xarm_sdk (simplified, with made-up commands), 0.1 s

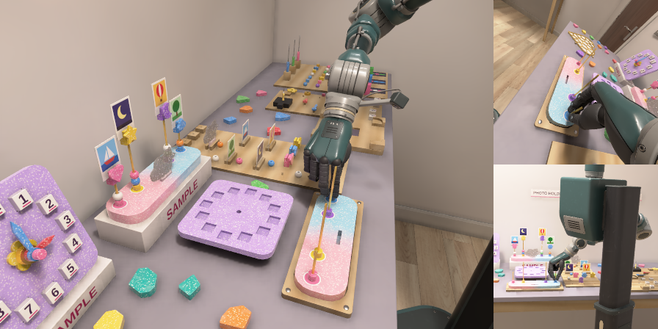R 374 -108 869, -3 8 -100, 69 72 4, 0, tips 15 39 125, 24 52 126, 7 53 126, -9 40 66, -22 39 60. Base. Camera 669 381 1255, -20 -83 -52, -97 23 1
arm.set_servo_cartesian([373.6, -107.9, 868.7, 177.5, -4.4, 136.5])
arm.set_gripper_position(0)
arm.move_thumb(14.9, 39.2, 125.2)
arm.move_index(23.9, 52.4, 125.6)
arm.move_middle(6.5, 53.4, 126.1)
arm.move_ring(-9.5, 39.8, 66.4)
arm.move_little(-21.5, 38.7, 59.7)
base.move(0.0, 0.0, 0.0)

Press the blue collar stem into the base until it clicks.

arm.set_servo_cartesian([372.1, -107.4, 856.7, 177.8, -4.5, 136.5])
arm.move_thumb(15.9, 52.2, 119.1)
arm.move_index(22.9, 49.4, 122.6)
arm.move_middle(5.5, 47.4, 122.1)
arm.move_ring(-9.5, 39.8, 63.4)
arm.move_little(-20.5, 39.7, 57.7)
base.move(0.1, 0.1, 0.0)
